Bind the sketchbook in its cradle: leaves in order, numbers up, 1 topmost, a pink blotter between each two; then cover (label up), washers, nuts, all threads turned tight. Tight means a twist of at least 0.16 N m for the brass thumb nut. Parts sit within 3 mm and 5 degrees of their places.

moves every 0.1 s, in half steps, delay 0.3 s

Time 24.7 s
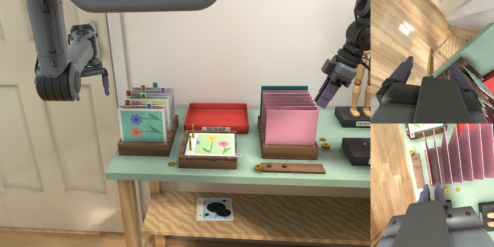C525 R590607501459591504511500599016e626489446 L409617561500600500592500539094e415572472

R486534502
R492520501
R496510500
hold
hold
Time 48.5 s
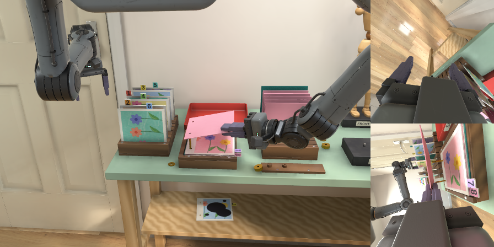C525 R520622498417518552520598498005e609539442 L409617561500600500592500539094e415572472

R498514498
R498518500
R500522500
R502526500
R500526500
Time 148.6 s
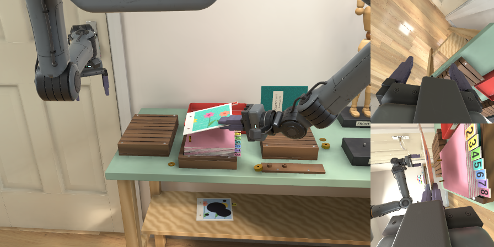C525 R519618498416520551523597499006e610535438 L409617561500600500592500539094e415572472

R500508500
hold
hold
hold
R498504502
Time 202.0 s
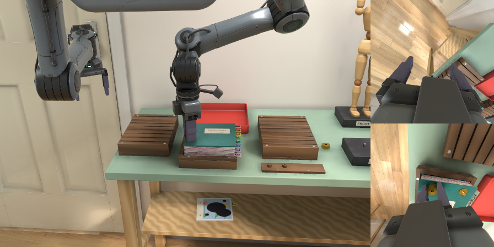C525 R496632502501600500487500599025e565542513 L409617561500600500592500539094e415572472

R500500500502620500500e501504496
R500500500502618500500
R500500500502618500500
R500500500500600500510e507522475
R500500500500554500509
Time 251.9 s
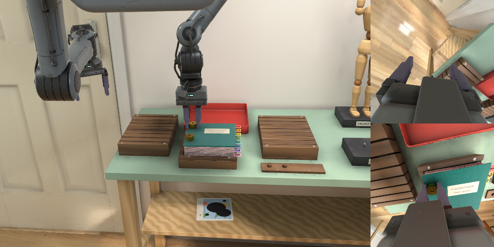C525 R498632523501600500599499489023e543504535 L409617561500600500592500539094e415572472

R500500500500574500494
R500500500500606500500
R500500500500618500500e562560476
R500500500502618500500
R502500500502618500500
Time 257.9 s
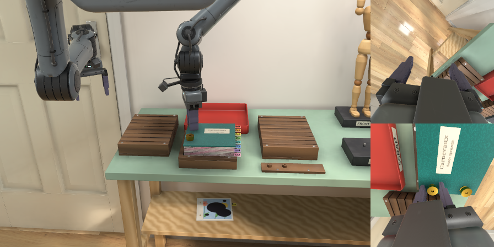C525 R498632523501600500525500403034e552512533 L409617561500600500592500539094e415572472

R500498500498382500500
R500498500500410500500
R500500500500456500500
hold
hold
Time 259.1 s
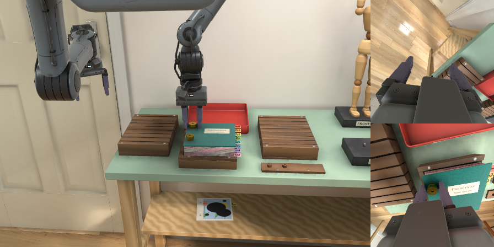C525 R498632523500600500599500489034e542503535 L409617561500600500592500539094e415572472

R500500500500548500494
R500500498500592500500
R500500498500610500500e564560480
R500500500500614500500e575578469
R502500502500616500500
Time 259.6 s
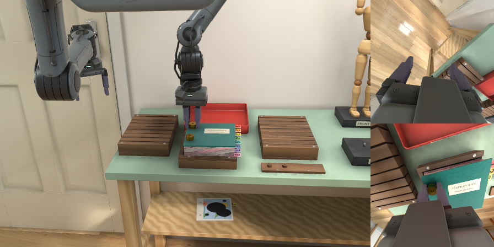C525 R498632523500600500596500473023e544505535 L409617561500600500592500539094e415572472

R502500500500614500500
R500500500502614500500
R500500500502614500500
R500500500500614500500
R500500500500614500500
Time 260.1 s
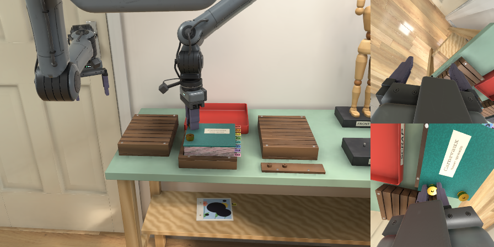C525 R498632523500600500522500403023e559520529 L409617561500600500592500539094e415572472

R500500500502616500500e513528478
R500500500502616500500
R500500502500614500500
R500500502500614500500
R500500500502614500500
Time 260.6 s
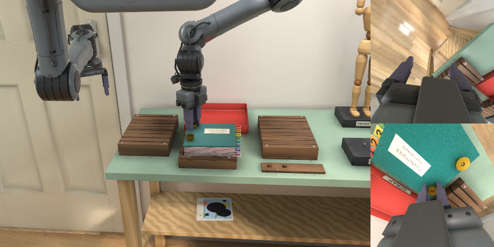C525 R498632523500600500424500435023e564530522 L409617561500600500592500539094e415572472

R500500500502614500500
R500500500500616500500e503526477
R502500500500616500500e503514490
R502500500500614500500e501508494
R502500500500614500500e501506494
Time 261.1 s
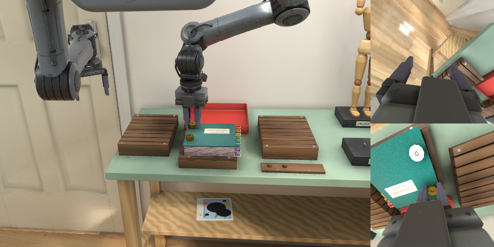C525 R498632523500600500407500537023e567539514 L409617561500600500592500539094e415572472

R502500500500616500500e498498500
R502500500500608500500e499496504
R502500500502566500500
R502500500500522500500
R502500500500504500500
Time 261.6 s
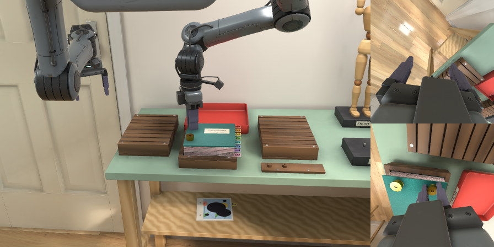C525 R498632523500600500490500600023e567541513 L409617561500600500592500539094e415572472

hold
R502500500500506500500
R502500500500538500500e498498502
R502500500500572500500e499496504
R502500500500586500500e498500500
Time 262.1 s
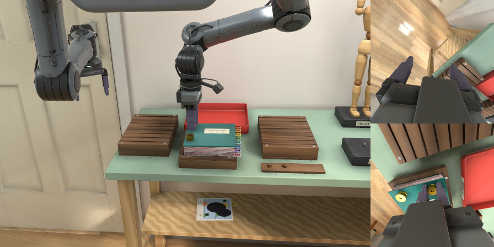C525 R498632523500600500520500598023e567541512 L409617561500600500592500539094e415572472

R502500500500588500500e498500500
R502500500500584500500
R502500500500578500500e498498502
R502500500500572498500
R502500500500566500500e499506494
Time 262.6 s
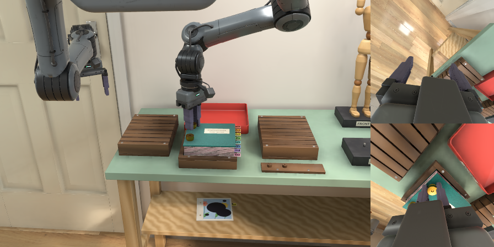C525 R498632523500600500573500568023e567541513 L409617561500600500592500539094e415572472

R502500500502562500500
R502500500502556500500
R502500500500552500500
R502500500500548500500
R500500500500544500500
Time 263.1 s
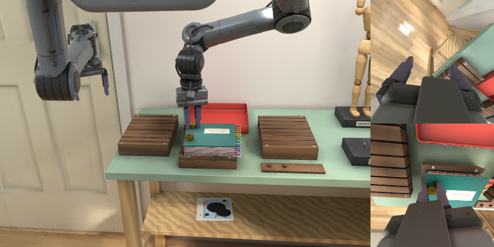C525 R498632523500600500600500509023e568543511 L409617561500600500592500539094e415572472

R500500500500538500500e495524476
R502500500500524500504
hold
hold
hold
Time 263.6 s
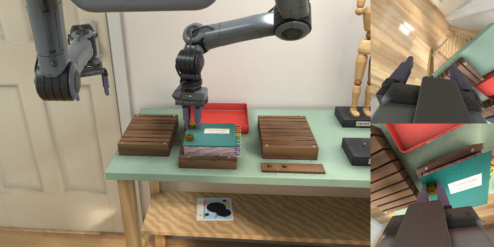C525 R498632523500600500595500467025e567547507 L409617561500600500592500539094e415572472

hold
hold
R502500500500502498510
hold
R498500500500500500500
hold
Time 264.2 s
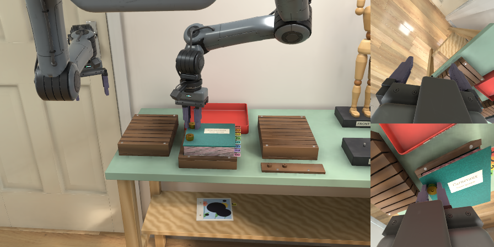C525 R498632523500600500593500464031e568548506 L409617561500600500592500539094e415572472

R500496500500492500500
R500486500500480500500
R502472502500458500500e508466533
R510458501500434500500e516428561
R530452498500424500500e529404567
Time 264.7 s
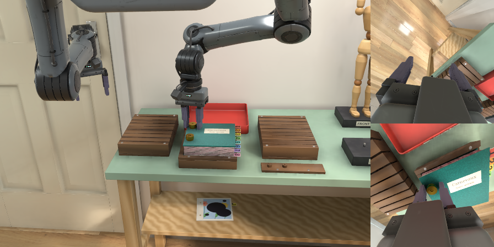C525 R498632523501600500595499467035e567548506 L409617561500600500592500539094e415572472

R558454493498426500500e550404546
R583456488498432498500e569410522
R595458488498436498500e582422498
R596462490498440500500e588436477
R591464489498444500500
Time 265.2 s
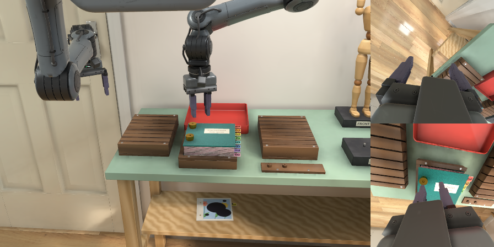C525 R507620522500600501596499529035e574529518 L409617562500600500592500539094e415572472

R575470491500454500500
R552480494500468500500
R528490497500482500500
R510496499
hold
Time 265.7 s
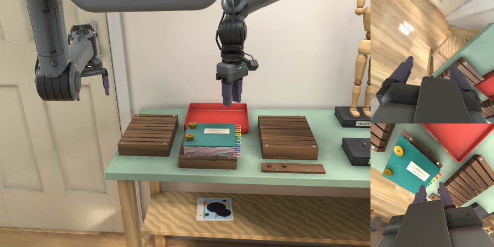C525 R531611519500600500570500571035e596512512 L409617561500600500592500539094e415572472

hold
hold
hold
hold
hold
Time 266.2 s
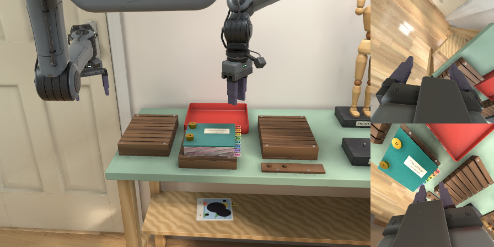C525 R533610519500600500566500575035e599511510 L409617561500600500592500539094e415572472

hold
hold
hold
hold
hold
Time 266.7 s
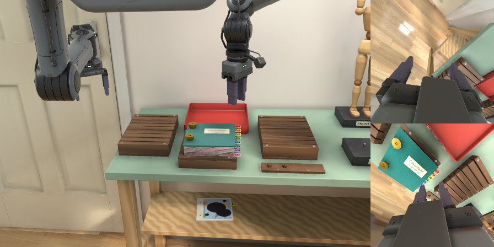C525 R533610519500600500566500575035e599511510 L409617561500600500592500539094e415572472

done
